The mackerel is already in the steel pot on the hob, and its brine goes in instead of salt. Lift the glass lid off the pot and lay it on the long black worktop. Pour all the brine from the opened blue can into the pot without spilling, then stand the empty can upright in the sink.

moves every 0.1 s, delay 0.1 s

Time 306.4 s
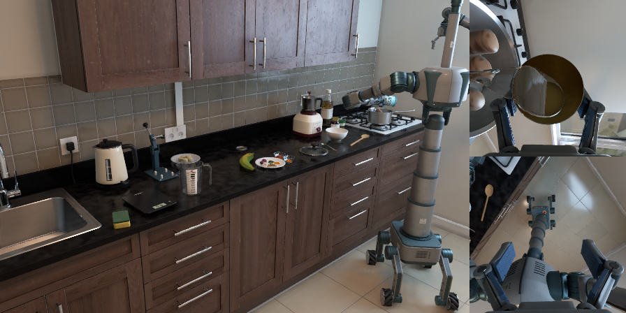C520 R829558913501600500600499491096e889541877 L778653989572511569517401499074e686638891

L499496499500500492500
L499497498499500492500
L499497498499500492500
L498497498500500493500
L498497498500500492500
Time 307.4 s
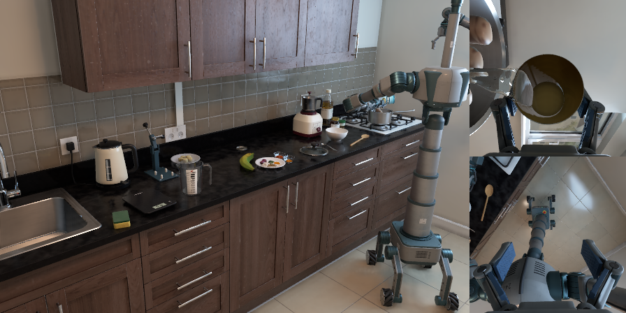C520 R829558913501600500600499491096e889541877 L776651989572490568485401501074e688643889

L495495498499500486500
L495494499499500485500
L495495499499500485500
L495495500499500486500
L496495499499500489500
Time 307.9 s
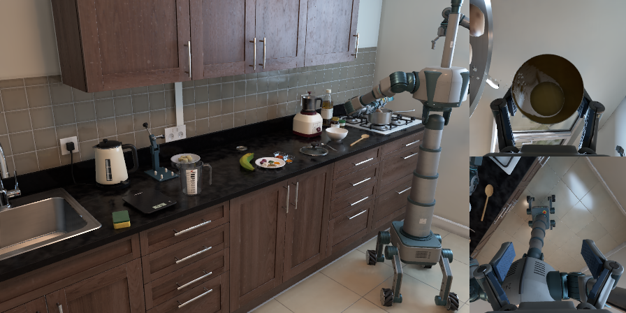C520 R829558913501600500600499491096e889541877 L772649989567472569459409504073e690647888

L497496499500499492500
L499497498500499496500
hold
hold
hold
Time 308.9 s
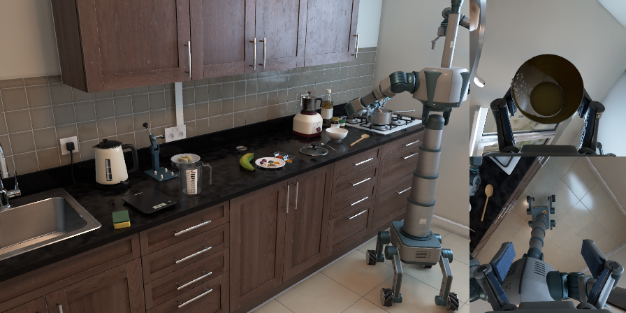C520 R829558913501600500600499491096e889541877 L771648989564467569450413504073e691648887

L503498498
hold
hold
hold
hold
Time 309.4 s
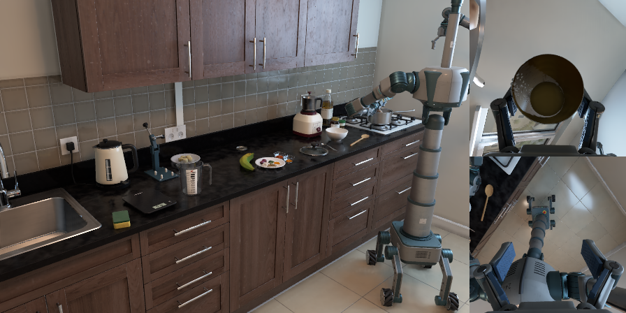C520 R829558913501600500600499491096e889541877 L772648989564467569450413504073e692649887

hold
hold
hold
hold
hold
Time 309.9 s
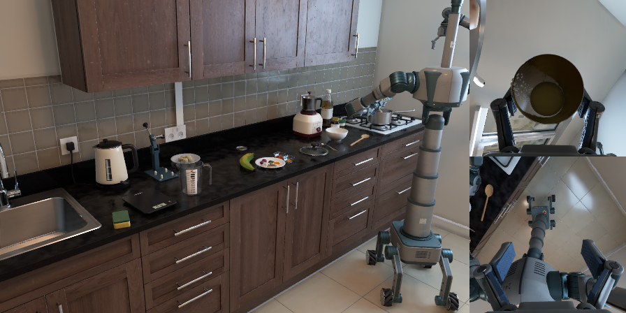C520 R829558913501600500600499491096e889541877 L771648989564467569450413504073e692649887

hold
L503498499500501504500
L505499499501501509500
L507499499502501514500
L508500498502500517500
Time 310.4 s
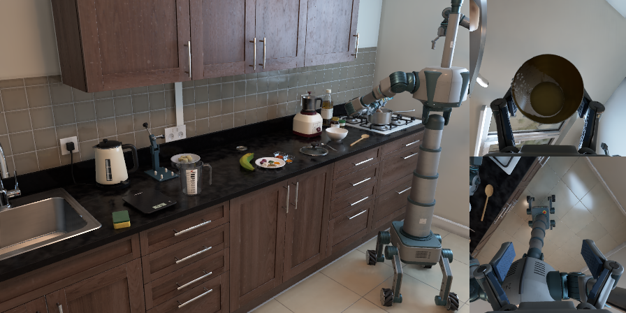C520 R829558913501600500600499491096e889541877 L773649990567472569459409503073e690646888

L508500498502500518500
L508500497501500518500
L508500497501500518500
L507500498502501518500
L506501498502501519500
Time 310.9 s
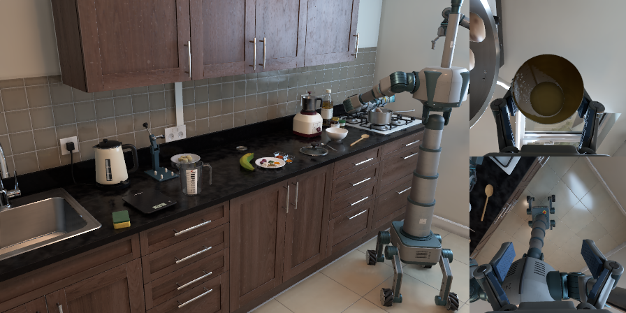C520 R829558913501600500600499491096e889541877 L777650989573494568491400501073e687641890

L506500498502500519500
L506498498502500518500
L505497497501500518500
L502496496501500518500
L500494495502501518500
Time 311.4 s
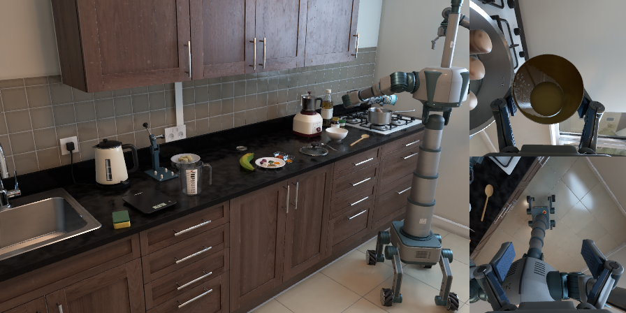C520 R829558913501600500600499491096e889541877 L779650989571518569526404498073e685633894

L497491494502501518500
L494490493501500518500
L491491492501500518500
L489491491502500518500
L487492490502500518500
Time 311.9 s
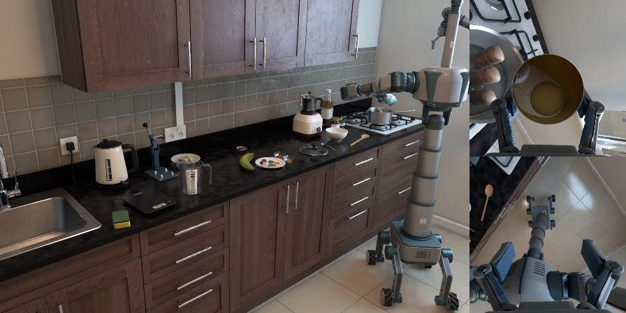C520 R829558913501600500600499491096e889541877 L776647986561538569557418495073e681621896

L485493489501500518500
L484494489501501518500
L484494489502501519500
L483495488502500519500
L483495487501500518500
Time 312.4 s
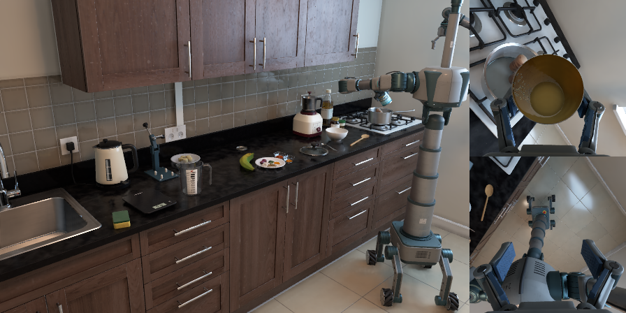C520 R829558913501600500600499491096e889541877 L767644980544555571582443492073e677611895

L482495487501500518500
L482496486502500518500
L482495486502500518500
L481495486501500518500
L481494485501500518500
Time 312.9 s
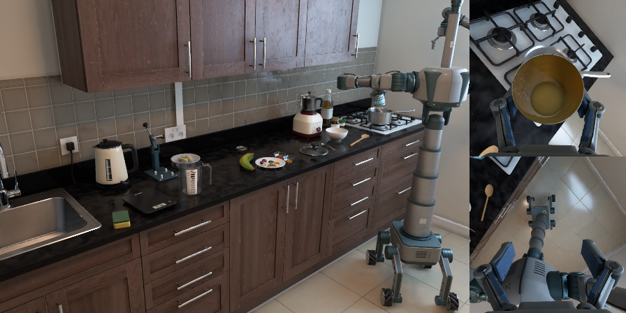C520 R829558913501600500600499491096e889541877 L756643973524564573596475491073e674605893

L482494485502500517500
L486495488501499514500
L492495492501499510500
L497497495
hold
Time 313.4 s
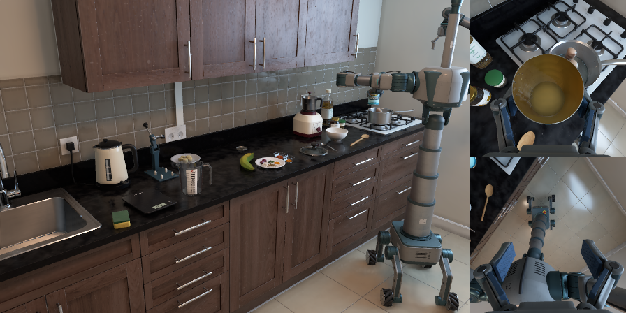C520 R829558913501600500600499491096e889541877 L748641967507567574600500492073e673603892

hold
hold
hold
hold
B498502500
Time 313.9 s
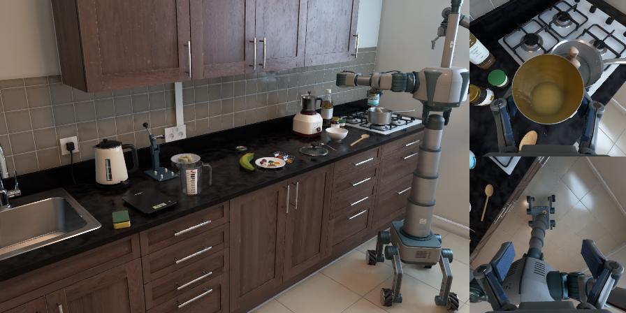C520 R829558913501600500600499491096e889541877 L748641967507567574600500492073e673603892

B494506500
B490510500
B487513500
B483517500
B479521500
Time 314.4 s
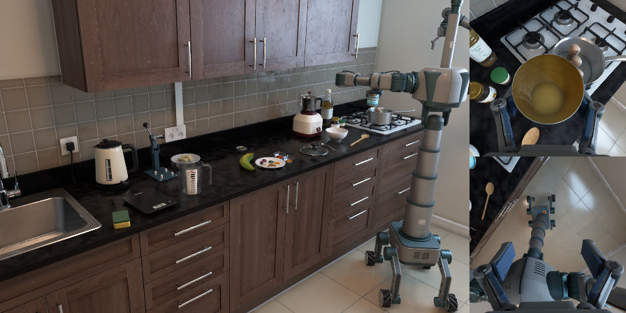C520 R826558909500600500600500491096e883541872 L744641963506567574600500492073e666603886

B475525500
B471528500
B468531500
B465534500
B462537499
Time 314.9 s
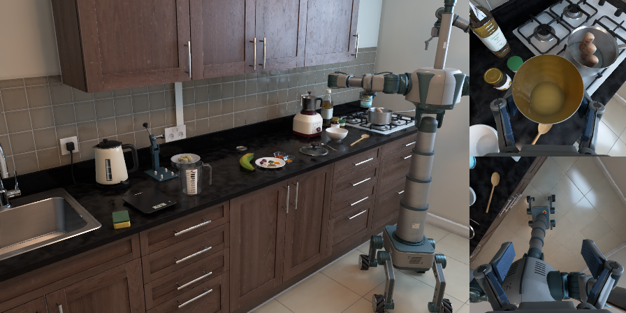C520 R808558895500600500600499491096e865540857 L727641949506567574600500492073e649603871

B460540499
B457542500
B455544500
B453546500
B451548500
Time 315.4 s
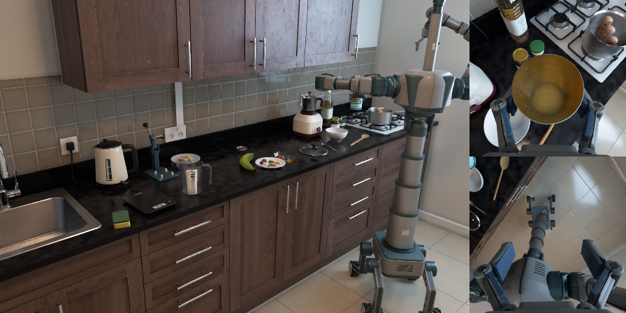C520 R784558873500600500600500491096e840541835 L703641928507567574600500492073e623603850

B450549500
B449550500
B448551500
B448551500
B448551500
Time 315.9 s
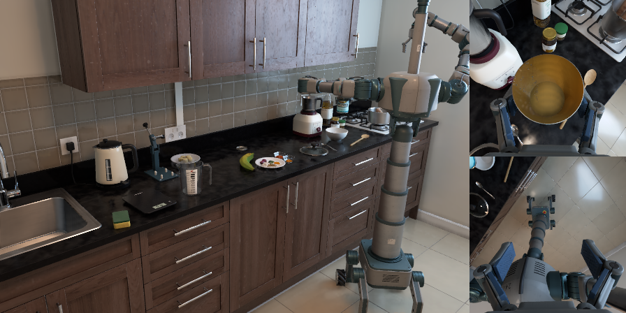C520 R754558848501600500600499491096e810541809 L673641902507567574600500491073e594603824

B448551500
B448551500
B449550500
B450549500
B452548500
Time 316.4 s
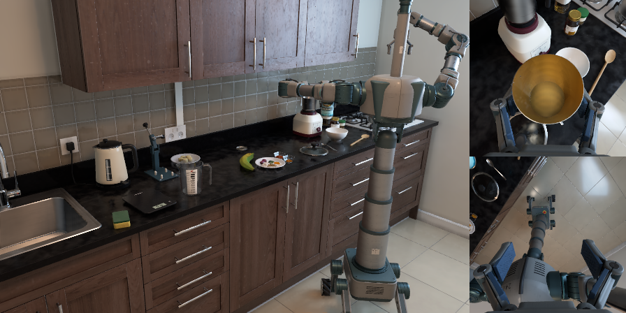C520 R723558822501600500600499491096e780541783 L642641876507567574600499491073e564603799

B454546499
B456544499
B457542500
B460539500
B463536500
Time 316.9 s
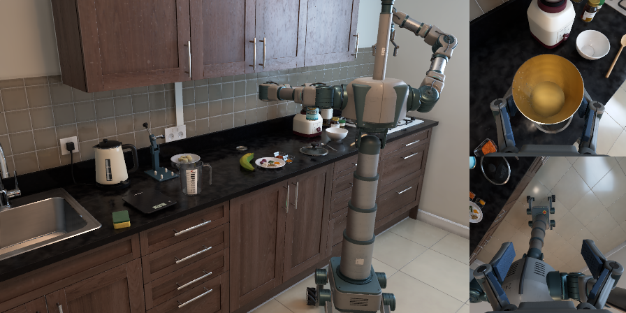C520 R696558800501600500600499491096e755541761 L615641854507567574600499491073e538603777

B466533500
B469530500
B472527500
B476524500
B480520500
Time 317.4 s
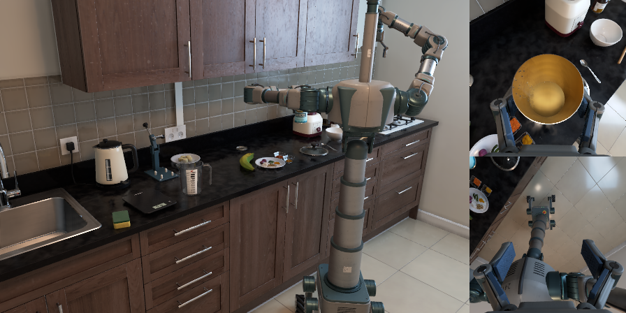C520 R678558784501600500600499491096e738541746 L597641838507567574600499491073e521603763

B483516500
B487513500
B491509500
B496505500
B498502500
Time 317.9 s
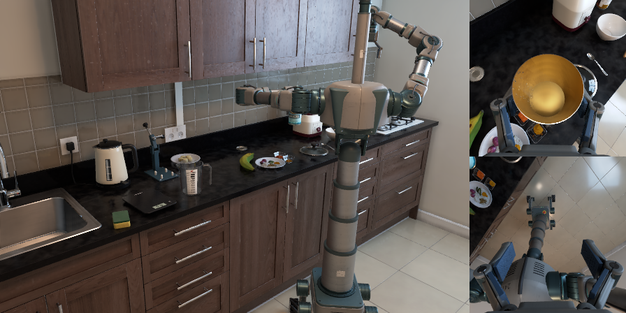C520 R670558777501600500600499491096e731541741 L589641831507567574600499491073e514603757

B497503500
B493506500
B489511500
B485516500
B481520500
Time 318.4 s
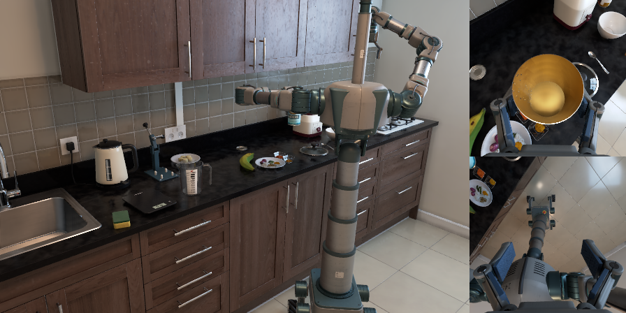C520 R669558774500600500600500491096e725541736 L587641828506567574600500491073e508603752

B477523500
B473526500
B469529500
B466532500
B464535500
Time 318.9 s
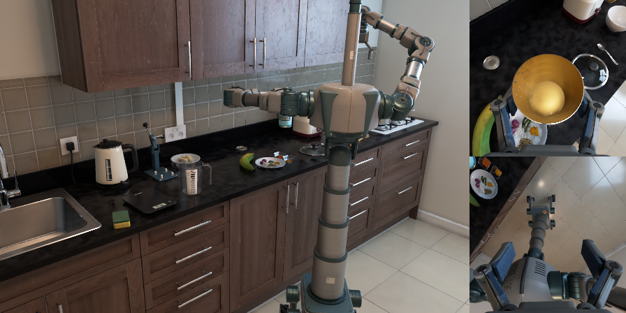C520 R651558761501600500600499491096e709540722 L570641815507567574600500491073e492603738

B461538500
B458541500
B456543500
B454545501
B452547501
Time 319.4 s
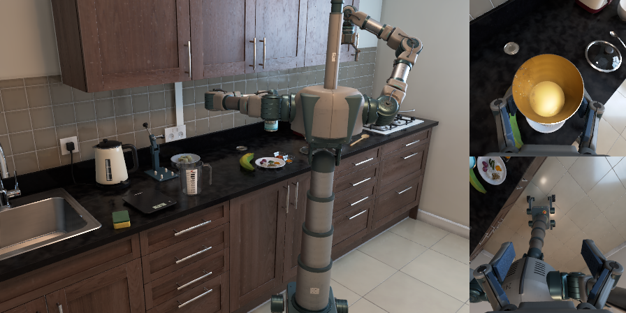C520 R628558740500600500600500491096e684541701 L547641794507567574600500491073e467603717

B450549500
B449550500
B448550500
B448551500
B448551500
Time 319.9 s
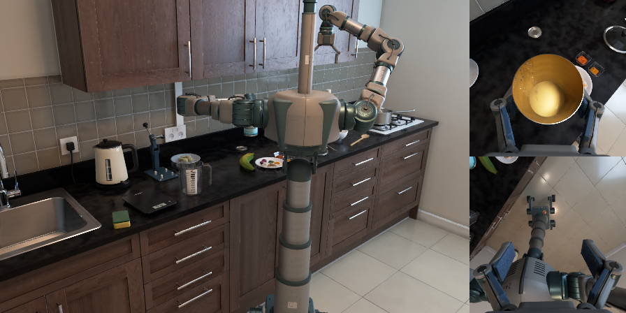C520 R597558714501600500600499491096e654541676 L516641769507567574600500491073e437603691

B448551500
B448551501
B449550501
B449549500
B451548500
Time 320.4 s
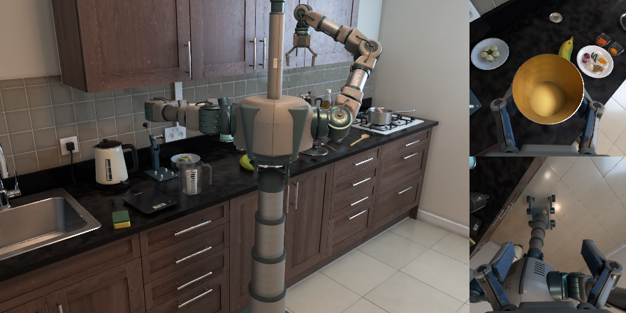C520 R567558689501600500600499491096e624541650 L486641743507567574600499492073e407603665

B453546500
B455544500
B457542500
B459540500
B462537500
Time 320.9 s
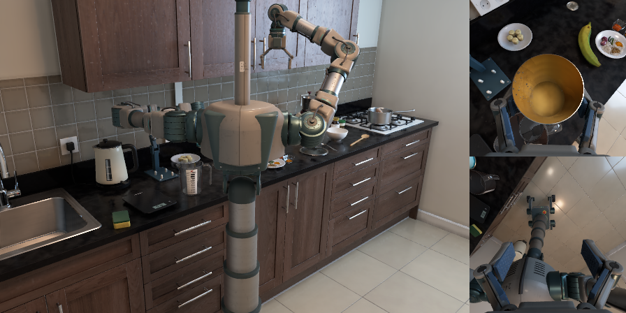C520 R540558666501600500600499491096e598541628 L459641720507567574600499492073e381603643

B465534500
B468531501
B472528501
B476524500
B479520500
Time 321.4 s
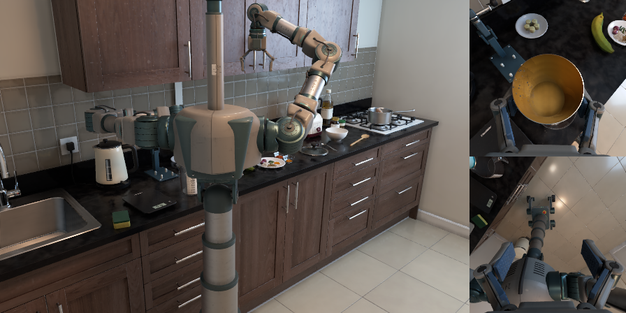C520 R521558649501600500600499491096e581541612 L440641703507567574600499492073e364603628

B483517500
B487513500
B491509500
B494505500
hold
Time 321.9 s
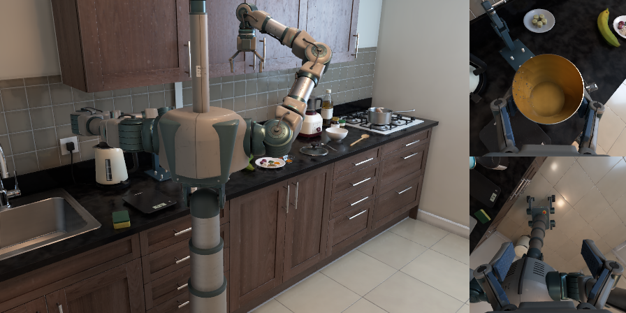C520 R513558642501600500600499491096e574541606 L432641696507567574600499492073e357603622

hold
hold
hold
hold
hold
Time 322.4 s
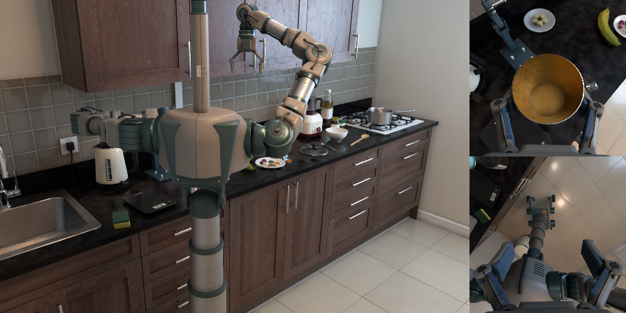C520 R514558642501600500600499491096e574541606 L432641696506567574600500492073e357603621

L494499495
L487501491
L476504485
L466506480
L458508475
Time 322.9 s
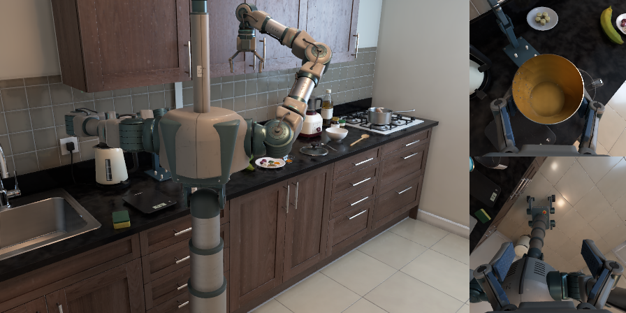C520 R513558642501600500600499491096e573541606 L424643692506567574600500492073e348603611

L455509473
L454509473
L454509473
L454509473
L455508473
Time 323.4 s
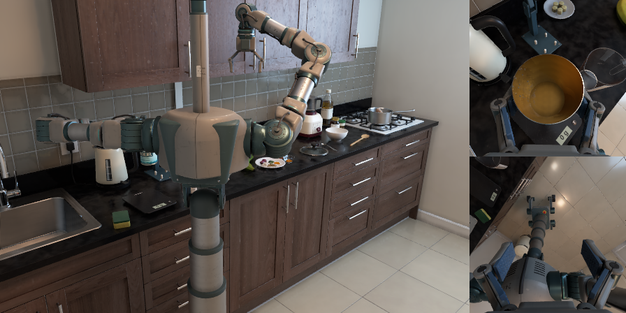C520 R513558642501600500600499491096e573541606 L399649677507566574600499492073e336600581

L455509472
L455509472
L454509473e500489452
L454509473499500501500e503490456
L454508473
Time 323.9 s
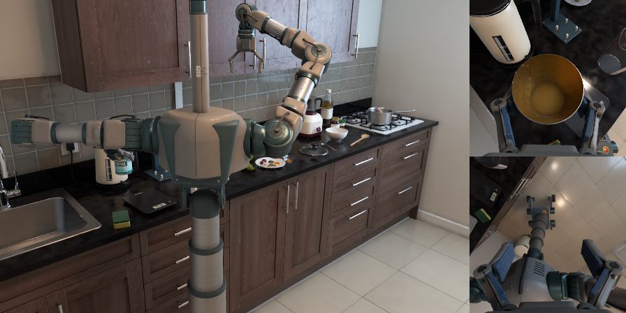C520 R513558642501600500600499491096e574541606 L373655663507566574600499492073e335593552

L454509473
L455509473
L455509472
L456508473
L457507475
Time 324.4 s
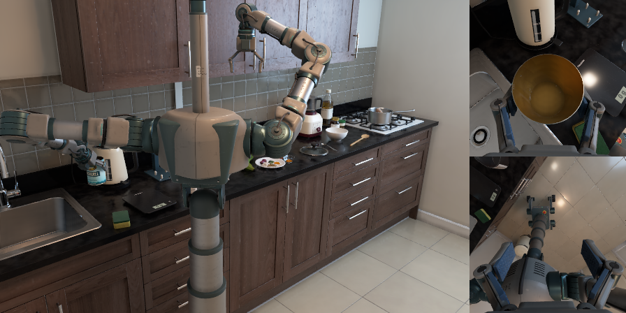C520 R513558642501600500600499491096e573541606 L348661648506567574600500492073e339578540

R502499499 L457507476
L456508475e505471527
L456510473e501488521
L455512472e498499517
L456518475e494511516
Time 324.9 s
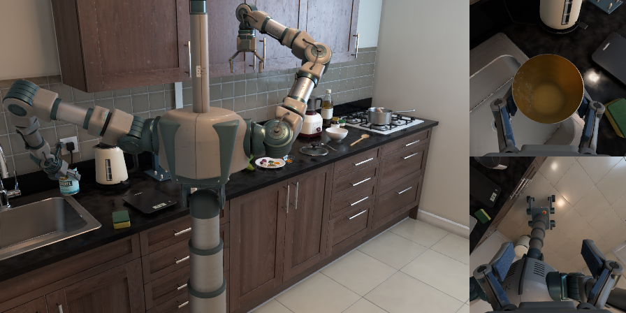C520 R513558642501600500600499491096e574541606 L323666634506567574600500492073e341565552

L460525479e490524515
L465534486e488533518
L472542492
L479547497
L484549501
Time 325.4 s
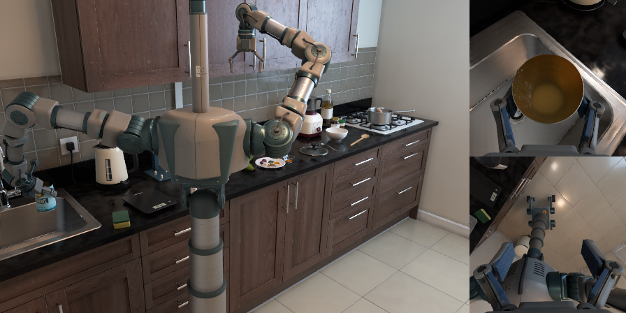C520 R513558642501600500600499491096e574541606 L303685626507567574600499491073e335583562

L488551502
L491552502
L495553501
L498553501499499501500
L500549500
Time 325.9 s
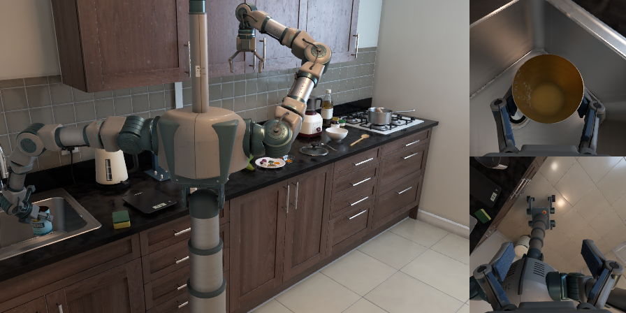C520 R513558642501600500600499491096e574541606 L297717627507567574600499491073e336614574

L501543500
L502533500500499501500
L503524500
L502517499
L502512499
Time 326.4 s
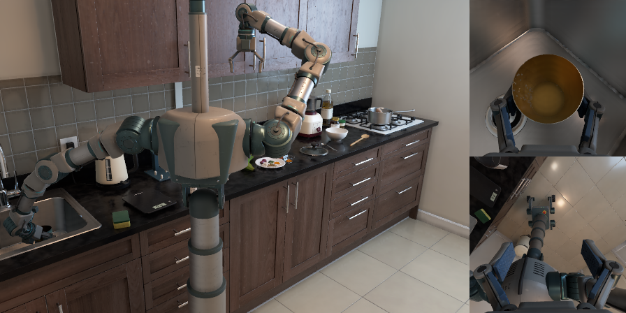C520 R513558642501600500600499491096e574541606 L297734627507567574600499491073e345637577

L502506500
hold
hold
hold
L502500499500500500523
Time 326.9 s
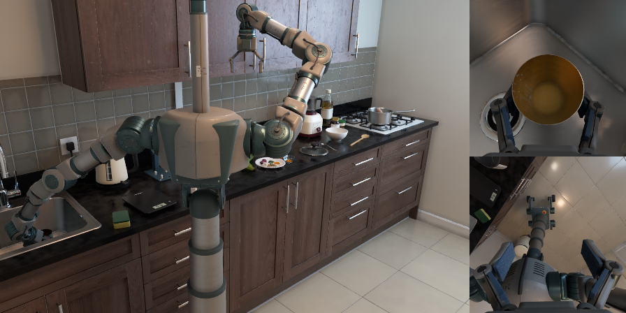C520 R513558642501600500600499491096e574541606 L297737627506567574600500492073e347641577

hold
hold
hold
hold
L502494496
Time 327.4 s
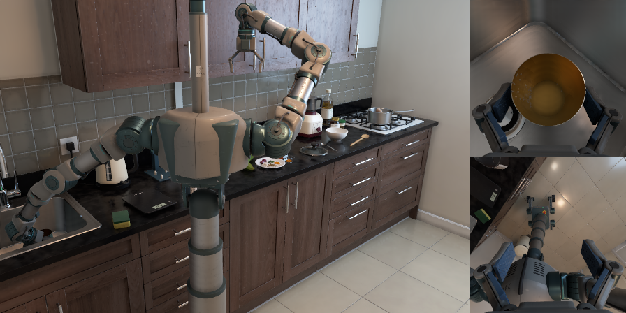C520 R513558642501600500600499491096e574541606 L297737627506567574600500492096e348642577

L502489493
L501480486
L500471480
L500463477497501500500
L500457477493501500500
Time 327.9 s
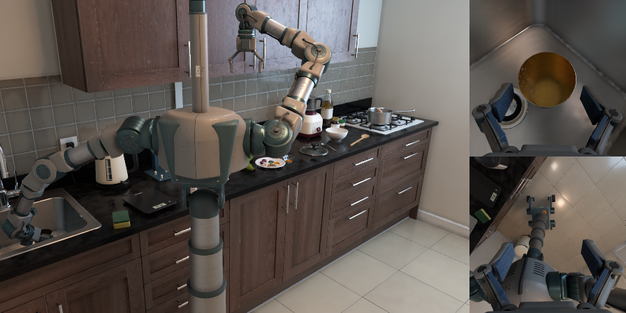C520 R513558642501600500600499491096e574541606 L297728621505567574600501492096e338622574

L500455481489501500500
L500454485485501501500
L500454487483500501500
L499453488483500501500
L499456490485500501500
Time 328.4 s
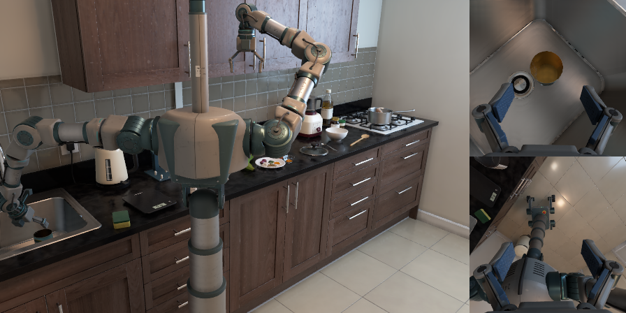C520 R513558642501600500600499491096e574541606 L297705612504583555600500492096e335588566

L499461492486500501500e507461511
L500472494489501501500e508471518
L500482497493501500500e506484516
L500490498
hold
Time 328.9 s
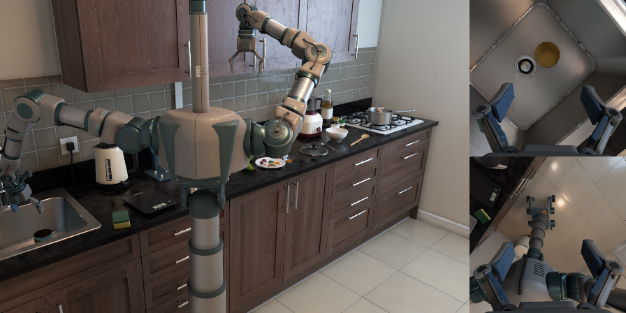C520 R513558642501600500600499491096e574541606 L296690610503593538600500492096e338574571

L500498498500500500500
hold
hold
hold
hold
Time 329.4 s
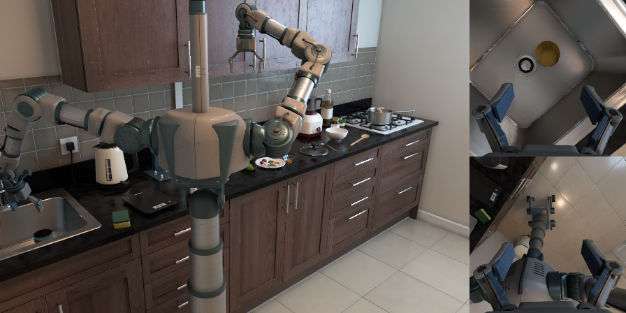C520 R513558642501600500600499491096e574541606 L296690609504593537600500492096e338574572

hold
hold
hold
hold
hold
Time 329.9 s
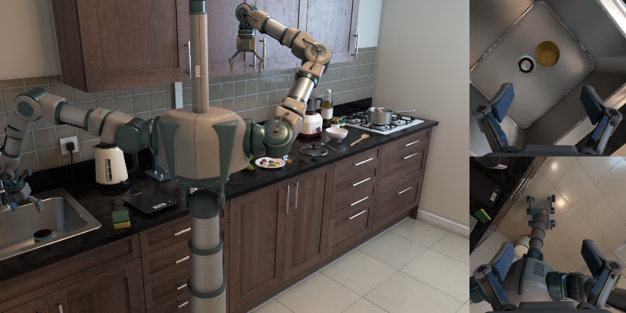C520 R513558642501600500600499491096e574541606 L296690609504593537600500492096e338574572

hold
hold
hold
hold
hold
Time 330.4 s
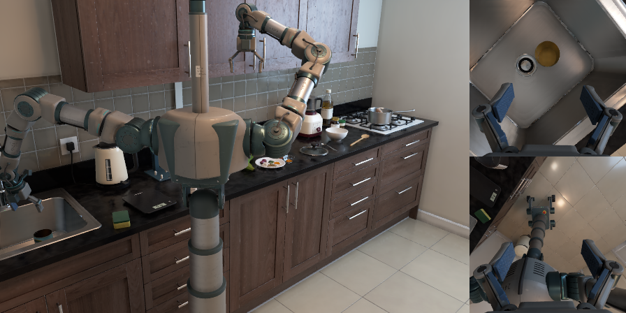C520 R513558642501600500600499491096e574541606 L296690609504593537600500492096e338574572

done
